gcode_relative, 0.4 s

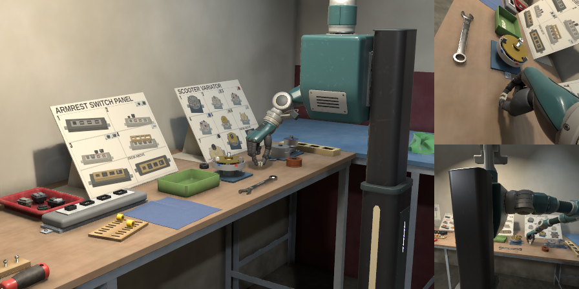R 440 -241 29, -1 1 -100, 44 90 0, 4, tips 15 33 124, 16 59 125, 6 44 71, -9 40 62, -21 40 56. Base. Camera -605 1492 515, 57 -80 -21, -82 -58 0

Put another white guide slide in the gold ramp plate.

G91 G1 X-1.9 Y28.3 Z70.2 A-0.2 B0.0 C5.3 S0.0
M100 (middle) 0.1 0.2 -2.8
M100 (ring) 0.0 0.0 -2.3
M100 (little) -0.4 0.3 -2.2
